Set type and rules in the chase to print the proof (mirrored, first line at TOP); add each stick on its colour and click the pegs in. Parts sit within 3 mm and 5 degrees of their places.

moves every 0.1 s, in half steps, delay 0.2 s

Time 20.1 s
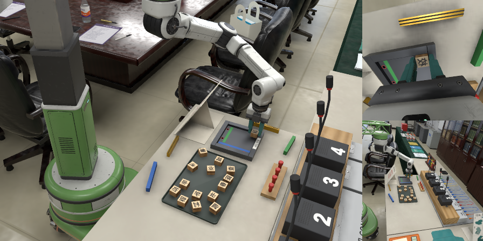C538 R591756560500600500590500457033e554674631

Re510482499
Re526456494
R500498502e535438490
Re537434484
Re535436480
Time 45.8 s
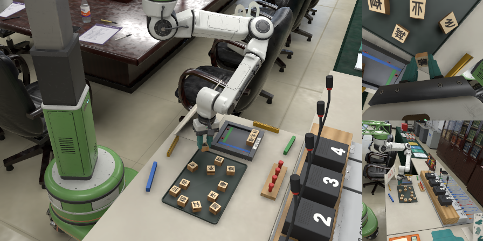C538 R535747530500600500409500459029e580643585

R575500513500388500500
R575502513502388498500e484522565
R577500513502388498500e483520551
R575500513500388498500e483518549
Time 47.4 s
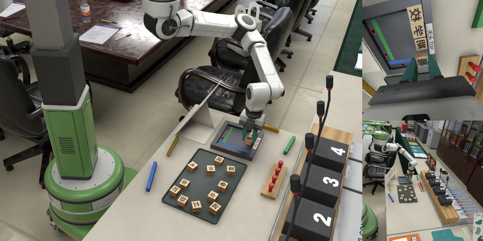C538 R580749538500600500590500457029e570658614

hold
hold
R500502502
R502506502
R502512502
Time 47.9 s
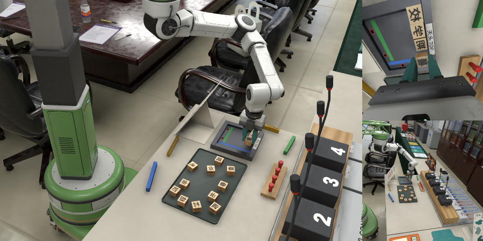C538 R580750539500600500590500457029e570658614

R500518500
R498522500e500508494
R498524500
R502520502
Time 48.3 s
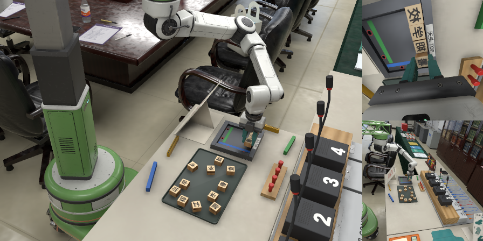C538 R580753539500600500590500457029e570660614

R504514502
R504506502
R502504500
hold
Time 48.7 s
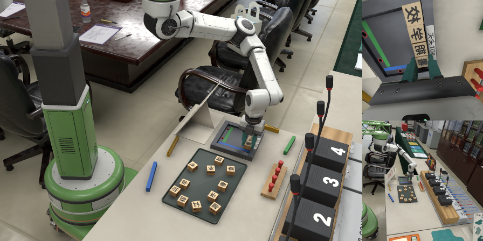C538 R580757539500600500590500457029e570662613

hold
R500500500
hold
hold
hold
R500500500500500500510
R500500500500500500504
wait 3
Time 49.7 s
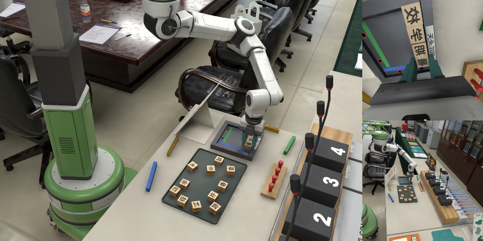C538 R581757539500600500590500457039e570662613

hold
hold
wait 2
R500474500
R494448498500504500500
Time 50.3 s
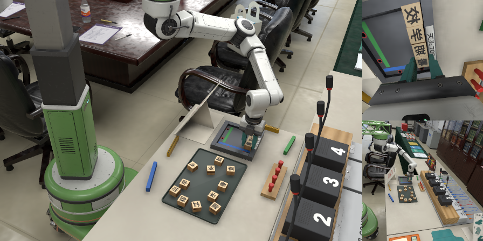C538 R581757539500600500590500457033e570662613

R471434486500530500500
R440438470500562500492e519452479
R417460456500586500500e525462454
R403484451500600500500e526478436
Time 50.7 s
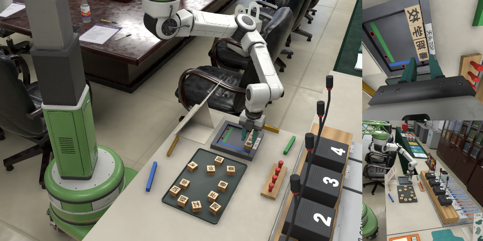C538 R576746537500600500583500444033e572654612

R397498453500606500500e525490428
R397500459500606500500e523488419
R400500467500606502500
R401498475502606502500
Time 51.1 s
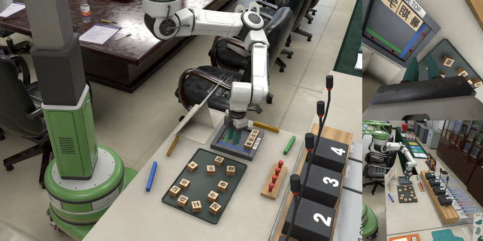C538 R556743527501600500524499403025e578650598

R403498487500606500500
R402498497500604500500e508484412
R405500514500604502500e504482416
R406500528500606502500
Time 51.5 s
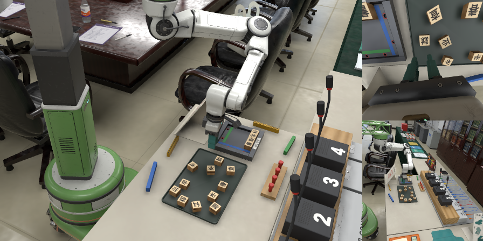C538 R535743522501600500448500414025e580648579

R408498550500606502500
R409498564500604500500
R415508566500598500500
R426518559502586500500
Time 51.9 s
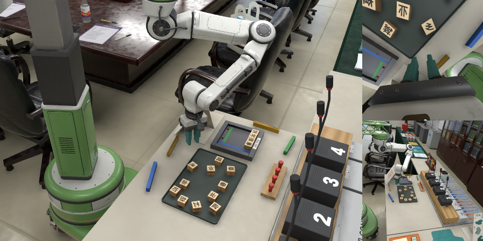C538 R515743530500600499403500476025e579646562

R451530541502558502500
R475536520502530502500
R491528507500512500500
R496516502
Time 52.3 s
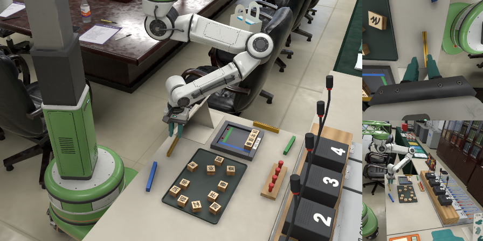C538 R502748540500600500404500529025e575653548

R500508500
hold
hold
R500500500
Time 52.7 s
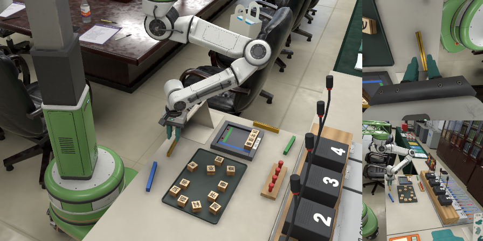C538 R501751541500600500405500532025e575655548

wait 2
R496508496
R494516494
R496520496
R500522498
